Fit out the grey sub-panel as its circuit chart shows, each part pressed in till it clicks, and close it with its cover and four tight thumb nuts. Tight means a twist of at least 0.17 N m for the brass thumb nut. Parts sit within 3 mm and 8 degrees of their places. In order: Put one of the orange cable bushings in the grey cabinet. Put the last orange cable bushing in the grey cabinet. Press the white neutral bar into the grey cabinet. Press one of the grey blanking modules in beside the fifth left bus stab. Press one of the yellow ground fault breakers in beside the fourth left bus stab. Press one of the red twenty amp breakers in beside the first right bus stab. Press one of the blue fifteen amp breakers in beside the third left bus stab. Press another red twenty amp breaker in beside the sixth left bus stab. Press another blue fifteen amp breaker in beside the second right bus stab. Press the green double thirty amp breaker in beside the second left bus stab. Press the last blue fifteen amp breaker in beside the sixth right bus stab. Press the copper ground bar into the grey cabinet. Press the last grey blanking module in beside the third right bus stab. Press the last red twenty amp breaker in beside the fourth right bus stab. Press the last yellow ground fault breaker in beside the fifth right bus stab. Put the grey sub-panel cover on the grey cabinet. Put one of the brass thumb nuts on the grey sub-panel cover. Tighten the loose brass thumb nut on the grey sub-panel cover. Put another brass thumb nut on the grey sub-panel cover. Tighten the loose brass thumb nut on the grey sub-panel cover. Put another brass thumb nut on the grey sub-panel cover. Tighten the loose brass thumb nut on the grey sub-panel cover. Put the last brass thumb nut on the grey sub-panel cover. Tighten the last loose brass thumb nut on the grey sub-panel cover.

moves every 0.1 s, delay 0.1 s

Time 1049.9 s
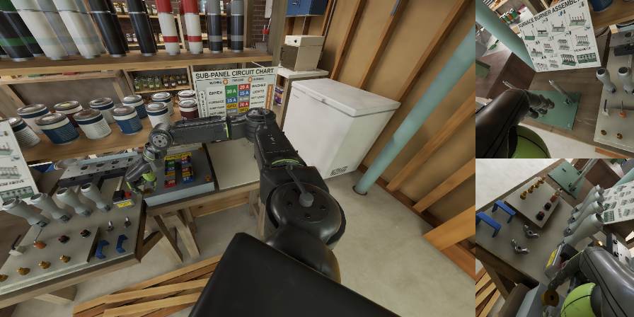C540 R427612339500600500405500469009t513531625i517564625m507545570r490542562l478541556e524556357 L370552265501600500588499452096t515512623i521394624m504394625r487393622l472396602e398537184 E439540

Rt501495499i499504500
R501499499t500496500i501504500
Rt494498500i505502500
Rt489502500i511498500
Rt486506500i513494500
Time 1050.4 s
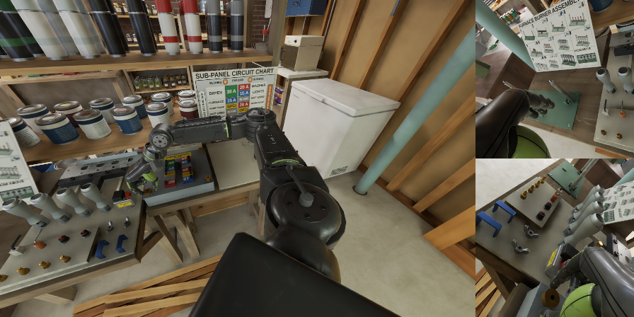C540 R427612339500600500405500469015t513527625i517569626m507545570r490542562l478541556e524556357 L370552265501600500588499452096t515512623i521394624m504394625r487393622l472396602e398537184 E439540

Rt490508500i510493500
Rt498509500i503492499
Rt507512499i496488497
Rt511514497i492485495
Rt513510499i494490497
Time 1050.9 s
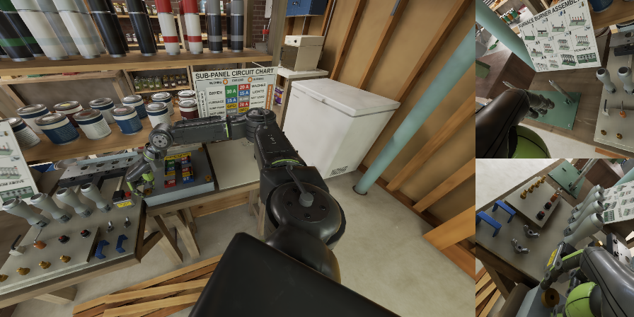C540 R427612339500600500405500469000t502536625i529558625m507545570r490542562l478541556e524556357 L370552265501600500588499452096t515512623i521394624m504394625r487393622l472396602e398537184 E439540

hold
Rt513510498i495490496
Ri494490495
Rt512512496i493489495
Rt512514495
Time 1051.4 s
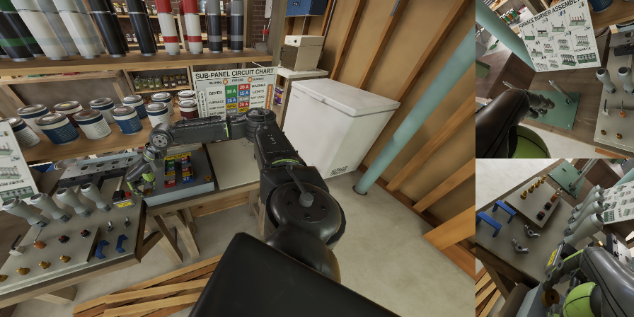C540 R427612339500600500405500469005t506533625i525560625m507545570r490542562l478541556e524556357 L370552265501600500588499452096t515512623i521394624m504394625r487393622l472396602e398537184 E439540

Rt511515494i495487495
Rt510516494
Ri498485495
Rt501500500i497501500
Rt500497500i499504500
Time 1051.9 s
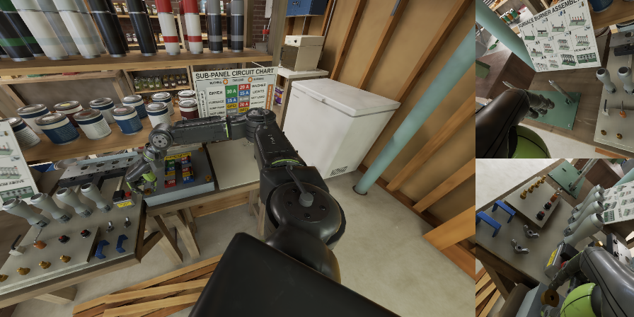C540 R427612339500600500405500469009t515531625i516564625m507545570r490542562l478541556e524556357 L370552265501600500588499452096t515512623i521394624m504394625r487393622l472396602e399537184 E439540

Rt499496500i500505500
Rt496497499i503503499
Rt491500500i509500500
Rt487504500i513496500
Rt487507500i512493500
